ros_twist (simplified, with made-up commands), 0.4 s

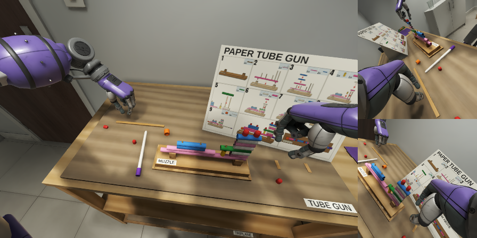R 438 -90 172, -1 0 -100, 75 66 -1, 15, tips 15 26 125, 15 68 125, 6 43 74, -10 40 66. L 423 399 72, -5 -1 -100, -29 96 1, 4, tips 15 -34 124, 16 -61 125, 7 -44 72, -10 -40 65. Base. Head 28 46. Camera 174 38 433, 61 33 -72, 47 -88 0

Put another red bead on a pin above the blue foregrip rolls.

right_twist: {linear: {x: 0.011, y: -0.095, z: -0.197}, angular: {x: 0.01, y: -0.02, z: 0.00}}
right_gripper: {position: 0.015}
right_thumb: {thumb_x: 0.000, thumb_y: 0.000, thumb_z: 0.000}
right_index: {index_x: 0.000, index_y: 0.000, index_z: 0.000}
right_middle: {middle_x: 0.000, middle_y: 0.000, middle_z: 0.000}
right_ring: {ring_x: 0.000, ring_y: 0.000, ring_z: 0.000}
left_twist: {linear: {x: -0.036, y: 0.034, z: -0.012}, angular: {x: -0.02, y: 0.29, z: -0.93}}
left_gripper: {position: 0.013}
left_thumb: {thumb_x: 0.000, thumb_y: 0.000, thumb_z: 0.000}
left_index: {index_x: 0.000, index_y: 0.000, index_z: 0.000}
left_middle: {middle_x: 0.000, middle_y: 0.000, middle_z: 0.004}
left_ring: {ring_x: 0.000, ring_y: 0.000, ring_z: 0.000}
cmd_vel: {linear: {x: 0.000, y: 0.000}, angular: {z: 0.000}}
head: {pan: 0.00, tilt: 0.00}
